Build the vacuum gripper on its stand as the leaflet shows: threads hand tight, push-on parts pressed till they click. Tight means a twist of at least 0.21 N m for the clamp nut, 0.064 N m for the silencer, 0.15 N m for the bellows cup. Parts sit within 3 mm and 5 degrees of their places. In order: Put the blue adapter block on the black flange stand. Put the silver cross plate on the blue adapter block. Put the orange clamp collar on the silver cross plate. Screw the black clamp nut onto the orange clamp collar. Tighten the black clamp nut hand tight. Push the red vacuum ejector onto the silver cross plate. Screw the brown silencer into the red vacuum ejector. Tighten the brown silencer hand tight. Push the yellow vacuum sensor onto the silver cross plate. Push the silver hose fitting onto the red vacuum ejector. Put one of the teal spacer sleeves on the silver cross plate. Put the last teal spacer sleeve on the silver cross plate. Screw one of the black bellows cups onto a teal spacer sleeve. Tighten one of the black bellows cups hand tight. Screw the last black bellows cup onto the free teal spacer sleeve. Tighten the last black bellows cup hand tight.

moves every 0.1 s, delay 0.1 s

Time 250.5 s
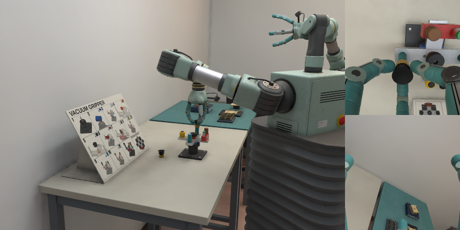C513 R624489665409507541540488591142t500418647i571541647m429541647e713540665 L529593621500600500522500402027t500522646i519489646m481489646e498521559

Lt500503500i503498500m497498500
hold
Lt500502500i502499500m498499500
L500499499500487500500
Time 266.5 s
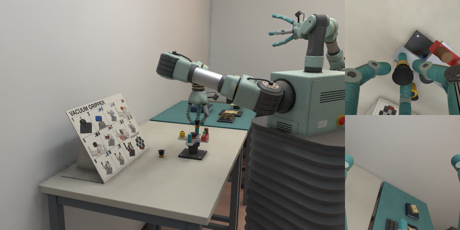C513 R624489665409507541540488591142t500418647i571541647m429541647e713540665 L529593621500600500571500430033t500525646i519483646m478493646e497523559

L500481498500495500500i503503501
L499471498500487500500t500501500i503502500m500496500
L494471496500476500500t500501500m500498500
L487478492500468500500i501501500
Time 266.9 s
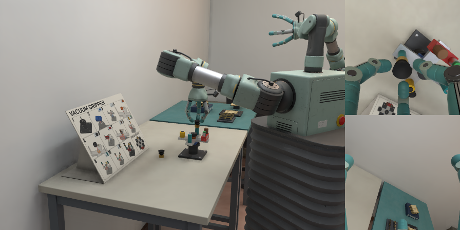C513 R624489665409507541540488591142t500418647i571541647m429541647e713540665 L528589621500600500575500434036t500526647i522486647m477488646e497520558

L479490487500460500500
L472500483500454500500
L467507481500450500500
L466511480500448500500
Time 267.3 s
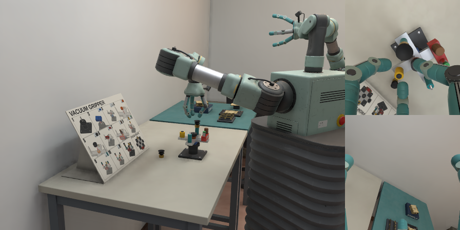C513 R624489665409507541540488591142t500418647i571541647m429541647e713540665 L522584617500600500597500476037t500526647i523487646m477487646e495521551

L466511480500447500500
L466511480500447500500
L467512480500447501500
L467513481500447501500
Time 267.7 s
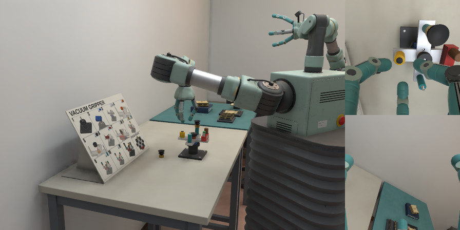C513 R624489665409507541540488591142t500418647i571541647m429541647e713540665 L511588612501600500596499528037t500526647i523487647m477487646e492524544

L468514481500447501500
L468516481500447500500
L469518482500447500500
L471521483500447500500
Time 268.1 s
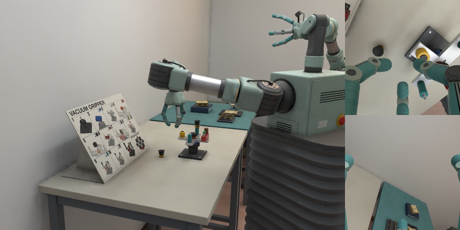C513 R624489665409507541540488591142t500418647i571541647m429541647e713540665 L500593606500600500563500578037t500526647i523487647m477487646e490530536

L474524484500447501500
L477528486500447501500
L481531488500447501500e498517493
L485533491500448500500
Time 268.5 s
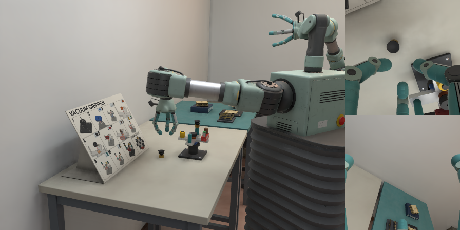C513 R624489665409507541540488591142t500418647i571541647m429541647e713540665 L491601601500600500507500600037t500526647i523487647m477487646e489536531

L491532493500455500500
L495530496500466500500
L498523497500478500500
L500513499
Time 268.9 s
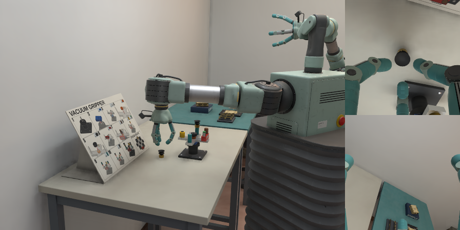C513 R623489665409507541540488591142t500418647i571541647m429541647e713540665 L487612599500600500456500590037t500526647i523487647m477487646e488542529

hold
hold
hold
hold
hold
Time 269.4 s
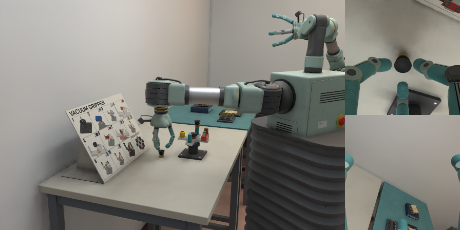C513 R624489665409507541540488591142t500418647i571541647m429541647e713540665 L487615599500600500447500585037t500526647i523487647m477487646e488544529

L501507499t500504500i503498500m497498500e499500505
L502516500500499501500
L502524499
L502527499
L501522499
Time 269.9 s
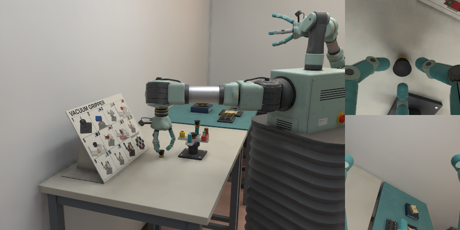C513 R624489665409507541540488591142t500418647i571541647m429541647e714540664 L487621599500600500447500585044t500530647i526485647m474486646e488546530

L500515499
L500508499
hold
hold
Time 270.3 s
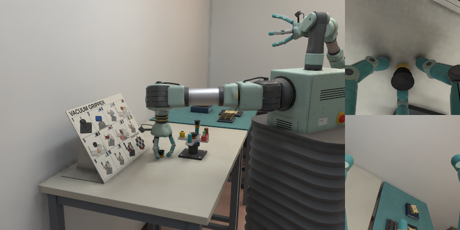C513 R623489665409507541540488591142t500418647i571541647m429541647e714540664 L487626599500600500447500585044t500530647i526485647m474485646e488548531

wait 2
Lt500496500i497502500m503501500
Lt500495500i496502500m504502500
Lt500495500
Lt500495500i496502500m504502500
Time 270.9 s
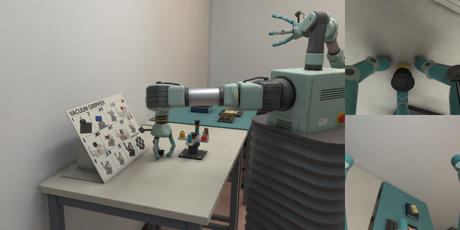C513 R624489665409507541540488591142t500418647i571541647m429541647e714540664 L487626599500600500447500585039t500527647i524486646m476486646e488548531

Lt500495500i496502500m504502500
Lt500495500i496503500
Lt500495500i496503500m504502500
Lt500495500i496503500m504502500
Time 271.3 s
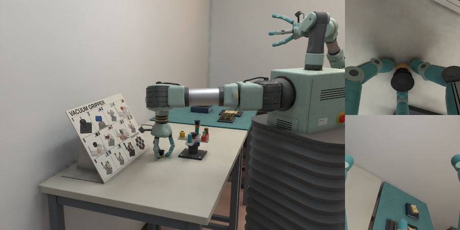C513 R624489665409507541540488591142t500418647i571541647m429541647e714540664 L487626599500600500447500585029t500522647i520488646m480489646e488548531

Lt500495500i496502500m504502500
Lt500495500i496502500m504502500
L501500499t500495500i496502500m504502500
L501500499t500499500i499501500m500501500
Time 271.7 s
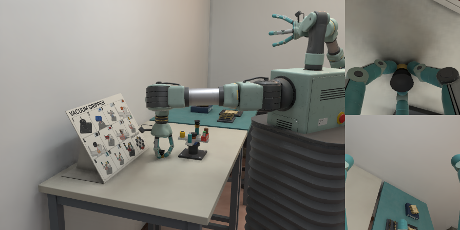C513 R624489665409507541540488591142t500418647i571541647m429541647e714540664 L487626599499600500447500585018t500516647i515491647m485491647e488548531

Lt500496498i495503497m504503497
Lt500493496i491505495m509506495
L501499499t500491495i489506494m511506494
L501494499500497500500
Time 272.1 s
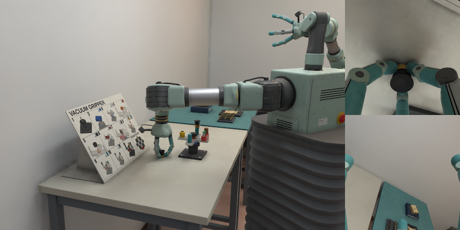C513 R624489665409507541540488591142t500418647i571541647m429541647e714540664 L487626599500600500447500585017t500515646i514492646m485491646e488548531

L501487499500491500500
L502476499500480500500t500493497
L505467498500468500500
L509460498500458500500
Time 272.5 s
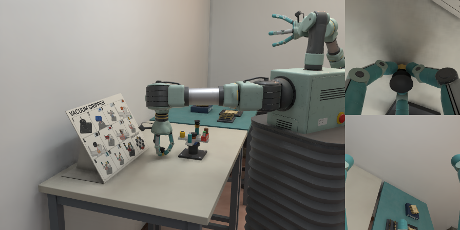C513 R623489665409507541540488591142t500418647i571541647m429541647e714540664 L487620599500600500432500573016t500515646i514492646m485491646e488546530

L515457496500451500500
L520456495500447500500
L525458494500446500500
L529461493500445500500
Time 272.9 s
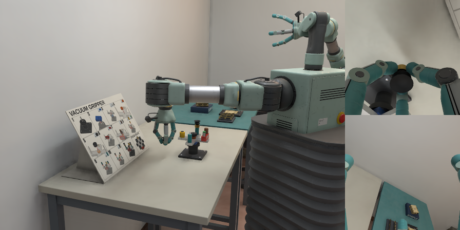C513 R624489665409507541540488591142t500418647i571541647m429541647e714540664 L493607598500600500403500525016t500515646i514492646m485491646e488542527

L532464492500445500500
L535466492500445500500e501489502
L536468492500446500500e500491502
L538470491500446499500e501492506
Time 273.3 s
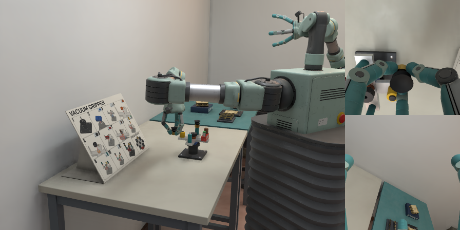C513 R624489665409507541540488591142t500418647i571541647m429541647e714540664 L502597596499600500404499471016t500515646i514492646m486491646e488540526

L538473491500447499500
L536482491500452499500
L531491492500459499500
L521504495500469499500
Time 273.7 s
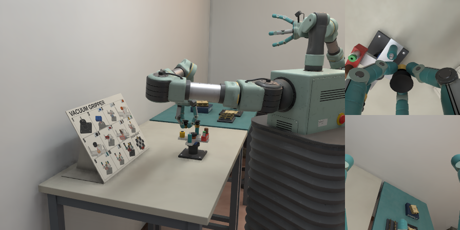C513 R624489665409507541540488591142t500418647i571541647m429541647e713540665 L514589593500600501436500423016t500515646i514492646m486491646e488538528

L512513497499478499500
L505513498500488500500
hold
L501501499500498500500
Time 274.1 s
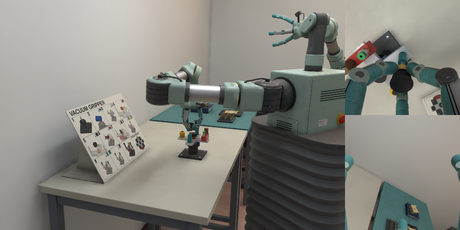C513 R624489665409507541540488591142t500418647i571541647m429541647e713540665 L518592592500600500456500410016t500515646i514492646m486491646e488541529

hold
L501499499
L500499499
L500500499
L499501498
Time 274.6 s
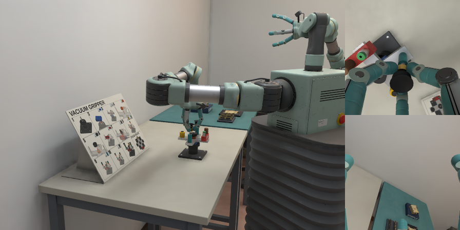C513 R624489665409507541540488591142t500418647i571541647m429541647e713540665 L519593592500600500457500410016t500515646i514492646m486491646e488541529

L500502498
L500503498
L501503498
L500503499
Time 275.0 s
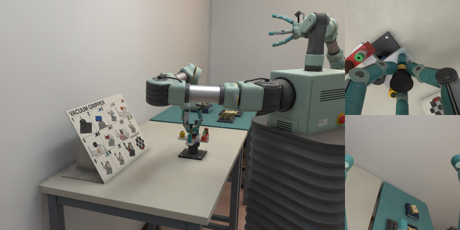C513 R624489665409507541540488591142t500418647i571541647m429541647e713540665 L518594592500600500457500410016t500515646i514492646m486491646e488542529

L500503499
hold
L501500499
hold
